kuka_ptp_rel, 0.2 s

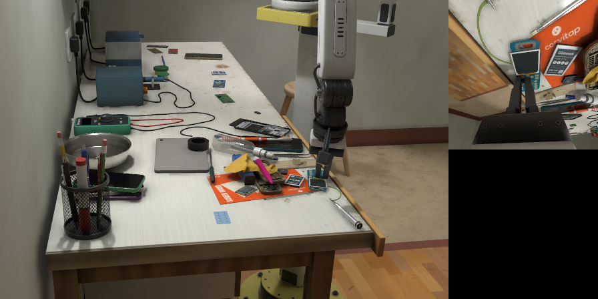R joints -39 70 92 -1 28 11, 425 254 17, -14 -12 -98, 48 -87 4, 6. Camera 1462 713 520, -76 -52 -38, -58 82 3

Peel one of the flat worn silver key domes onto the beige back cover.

PTP_REL {A1 -0.05, A2 -0.18, A3 0.13, A4 0.02, A5 0.05, A6 0.03}
GRIP(7.7)
